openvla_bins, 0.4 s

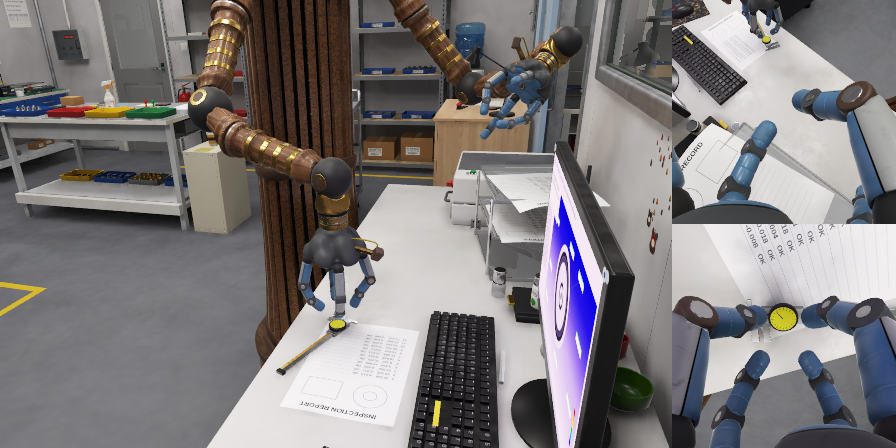R 3 170 1102, 4 93 37, -99 8 -9, 53, tips 0 -36 179, 37 0 179, 0 37 179, -36 0 179. L 397 -271 1262, -70 70 -14, -71 -67 20, 30, tips 0 25 179, 146 0 158, 0 -25 179, -146 0 158. Camera 642, -4 -93 -37

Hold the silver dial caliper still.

128 158 140 128 128 128 70 128 128 128 128 128 128 128 128 128 128 128 128 128 128 128 128 128 128 39 128 128 128 128 128 128 128 128 128 128 128 128
